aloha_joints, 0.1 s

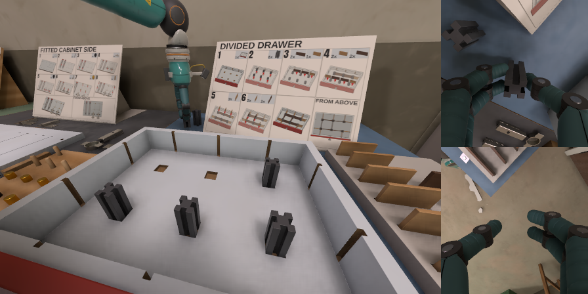R joints 105 98 -78 111 111 -95 56, 390 -369 233, 0 -1 -100, 95 -31 0, 30, tips 0 -24 146, 12 23 146, -12 23 147. L joints 85 78 -84 87 -82 74 -102, 502 394 43, 0 0 -100, -62 -79 0, 15, tips 0 17 145, 12 -15 146, -12 -16 146. Torso joints 472. Base. Head 34 30. Camera 183 50 188, 72 48 -50, 55 -83 0
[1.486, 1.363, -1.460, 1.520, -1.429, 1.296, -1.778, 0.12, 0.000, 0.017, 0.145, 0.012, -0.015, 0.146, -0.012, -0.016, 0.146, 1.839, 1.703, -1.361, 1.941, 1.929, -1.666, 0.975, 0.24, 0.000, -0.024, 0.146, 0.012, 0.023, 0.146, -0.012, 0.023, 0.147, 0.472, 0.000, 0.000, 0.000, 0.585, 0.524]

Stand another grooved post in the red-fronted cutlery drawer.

[1.523, 1.439, -1.434, 1.667, -1.421, 1.342, -1.758, 0.00, 0.000, -0.005, 0.135, 0.012, 0.002, 0.139, -0.012, 0.002, 0.140, 1.838, 1.703, -1.361, 1.941, 1.929, -1.666, 0.975, 0.24, 0.000, -0.024, 0.146, 0.012, 0.023, 0.146, -0.012, 0.023, 0.147, 0.472, 0.000, 0.000, 0.000, 0.585, 0.524]
